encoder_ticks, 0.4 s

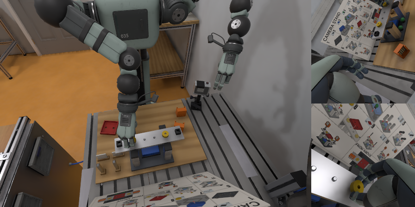R joints 117 2 49 90 60 9 15, 566 -68 138, -1 0 -100, 95 -32 -1, 16, tips 12 25 104, 20 54 105, 5 53 105, -8 35 48. L joints 171 43 -9 126 9 -11 -62, 436 294 225, 0 1 -100, -86 52 0, 44, tips 13 -11 104, 20 -68 105, 5 -68 105, -8 -34 55. Torso joints 745. Base. Camera 845 -40 635, -65 13 -75, 20 98 0
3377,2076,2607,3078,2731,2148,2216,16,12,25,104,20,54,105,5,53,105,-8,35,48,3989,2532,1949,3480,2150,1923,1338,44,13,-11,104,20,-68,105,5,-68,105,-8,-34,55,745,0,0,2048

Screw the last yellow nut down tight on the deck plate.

3346,1992,2618,2969,2855,2069,2370,17,12,25,104,20,55,105,5,54,104,-8,35,48,3989,2531,1950,3482,2151,1923,1339,45,13,-11,104,20,-68,105,5,-68,105,-8,-34,55,745,0,0,2048
